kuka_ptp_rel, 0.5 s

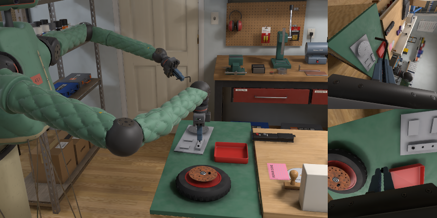R joints 75 22 -83 89 -105 91 -109, 811 38 132, 0 -1 -100, 8 100 -1, 8. L joints -8 91 -6 110 -42 26 24, 717 531 251, 63 -60 -48, 28 -40 87, 4. Torso joints 812. Base. Camera 798 -1341 809, -9 93 -37, 100 9 -4

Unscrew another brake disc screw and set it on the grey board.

R: PTP_REL {A1 -1.77, A2 -10.43, A3 -0.22, A4 -8.54, A5 -2.90, A6 -0.72, A7 22.82}
R: GRIP(0.0)
L: PTP_REL {A1 -0.04, A2 0.14, A3 0.02, A4 0.17, A5 -0.09, A6 -0.16, A7 0.17}
L: GRIP(0.0)
